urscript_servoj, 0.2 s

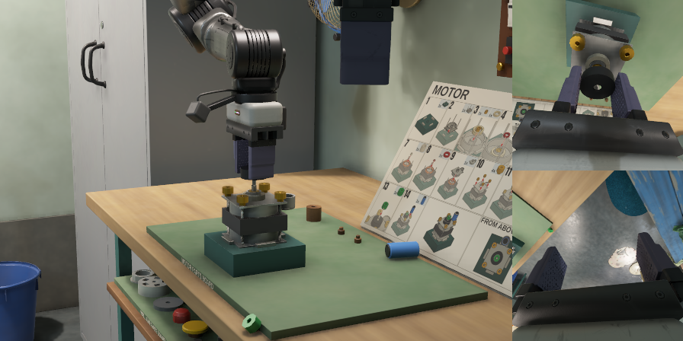R joints 52 61 -60 122 73 -95 55, 419 -300 361, 0 0 -100, 0 -100 0, 94. L joints 20 48 -68 126 35 -87 -79, 271 196 162, 0 0 -100, -51 86 0, 41. Torso joints 590. Base. Camera 400 -1014 418, -10 97 -21, 99 10 0
servoj([0.9026, 1.0703, -1.0514, 2.1291, 1.2688, -1.6581, 0.9640]) # right
rq_move(0) # right
servoj([0.3542, 0.8442, -1.1945, 2.2011, 0.6191, -1.5102, -1.3786]) # left
rq_move(144) # left
set_torso([0.590])
set_base([0.000, 0.000, 0.0000])

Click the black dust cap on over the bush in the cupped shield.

servoj([0.3523, 0.8432, -1.1960, 2.1961, 0.6162, -1.5055, -1.3801]) # left
rq_move(169) # left
